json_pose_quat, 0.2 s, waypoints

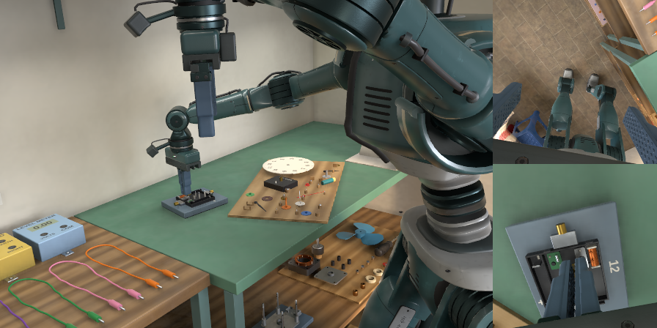R 509 -507 52, 0 0 -100, 62 -79 0, 4. L 392 140 410, 0 0 -100, 0 -100 0, 110. Base. Camera 352 837 571, -1 -95 -32, -100 3 -5
{"right": {"position": [0.509, -0.507, 0.052], "rotation": [0.002, -0.945, -0.326, 0.001], "gripper": 0.004}, "left": {"position": [0.392, 0.140, 0.410], "rotation": [0.000, 1.000, 0.000, 0.000], "gripper": 0.110}, "base": [0.000, 0.000, 0.000]}

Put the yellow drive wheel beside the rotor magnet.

{"right": {"position": [0.509, -0.507, 0.050], "rotation": [0.001, -0.946, -0.325, 0.001], "gripper": 0.006}}
